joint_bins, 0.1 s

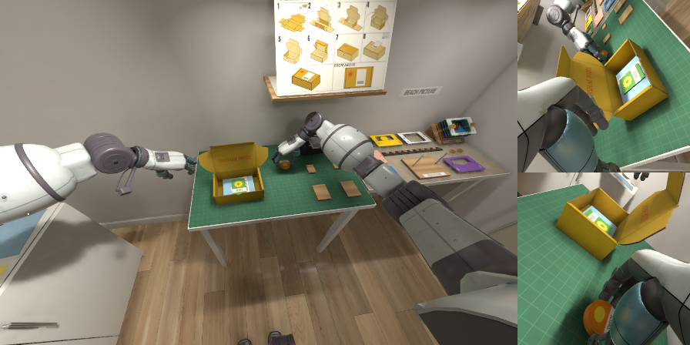R joints 62 36 -42 72 85 -78 -77, 770 -241 43, 10 0 -99, -3 100 0, 49, tips 21 24 153, 30 94 155, 5 92 154. L joints 91 67 -89 117 71 -36 -29, 657 230 172, 41 10 -91, -26 96 -1, 54, tips 21 -21 153, 30 -95 155, 6 -95 155. Torso joints 516. Base. Head -9 49. Camera 168 -12 686, 65 -10 -75, -15 -99 0

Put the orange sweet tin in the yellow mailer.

123 132 129 142 127 129 137 73 128 128 128 128 128 128 128 128 128 128 128 128 127 128 128 128 115 128 128 128 128 128 128 128 128 128 128 128 128 128 128 128
